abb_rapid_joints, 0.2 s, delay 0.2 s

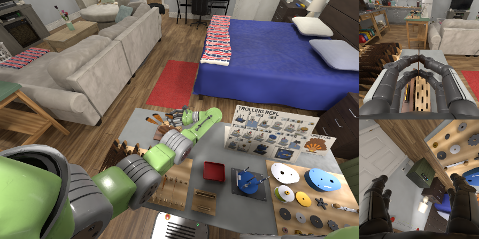R joints 80 -4 55 75 147 104 14, 180 -760 276, 11 -63 -77, 63 64 -44, 126, tips 18 -74 147, 18 74 147, -18 74 147, -18 -74 147. L joints -27 39 20 18 61 142 -33, 582 176 191, 1 94 -33, 100 -1 0, 0, tips 19 4 145, 18 -7 145, -18 -6 145, -18 4 145. Torso joints 833. Base. Head 12 52. Camera 107 12 817, 60 13 -79, 21 -98 0
T_ROB_R: MoveAbsJ [80.2,-4.4,55.3,75.4,147.5,104.4,14.3], vmax, fine, tool0;
T_ROB_R: g_MoveTo 126.1;
T_ROB_R: Set_thumb [18.5,-73.9,146.7];
T_ROB_R: Set_index [18.4,73.7,146.7];
T_ROB_R: Set_middle [-18.4,73.7,146.7];
T_ROB_R: Set_ring [-18.4,-73.7,146.7];
T_ROB_L: MoveAbsJ [-27.3,39.3,19.7,18.4,60.8,141.9,-33.2], vmax, fine, tool0;
T_ROB_L: g_MoveTo 0.0;
T_ROB_L: Set_thumb [18.8,4.2,145.0];
T_ROB_L: Set_index [18.4,-6.6,145.2];
T_ROB_L: Set_middle [-18.4,-6.5,145.1];
T_ROB_L: Set_ring [-18.4,4.4,145.2];
Set_torso [833.4];
Set_base [0.0,0.0,0.0];
Set_head [11.9,51.9];

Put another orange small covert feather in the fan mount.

T_ROB_R: MoveAbsJ [80.0,-4.4,55.4,75.4,147.3,104.4,14.4], vmax, fine, tool0;
T_ROB_R: Set_thumb [18.4,-73.8,146.7];
T_ROB_R: Set_index [18.4,73.6,146.7];
T_ROB_R: Set_middle [-18.4,73.6,146.7];
T_ROB_R: Set_ring [-18.4,-73.6,146.7];
T_ROB_L: MoveAbsJ [-27.3,39.8,18.6,18.6,61.5,141.4,-32.5], vmax, fine, tool0;
T_ROB_L: Set_thumb [18.7,-24.9,124.0];
T_ROB_L: Set_index [18.4,36.8,108.7];
T_ROB_L: Set_middle [-18.4,36.2,109.6];
T_ROB_L: Set_ring [-18.4,-37.5,109.8];
Set_base [0.0,-0.1,0.0];
